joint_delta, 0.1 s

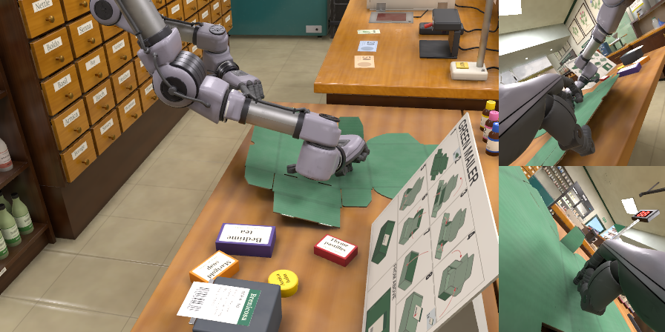R joints 16 -4 58 70 -61 -111, 501 -21 855, 34 43 -83, 15 85 50, 0, tips 21 44 80, 20 46 124, 5 44 75, -11 40 66, -27 38 60. L joints -43 1 121 74 -46 -80, 225 89 932, 31 -45 -84, -64 55 -53, 28, tips 15 -17 109, 24 -76 110, 5 -44 74, -11 -40 66, -27 -37 59. Torso joints 641. Base. Camera 525 -1147 1504, -21 84 -49, 98 20 -6

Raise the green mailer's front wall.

R501500497500501497500t500500500i500502500m500500500r500500501l500500501 L533489452506499478500t500501499i500500500m500500500r500500500l499500500 B500500500
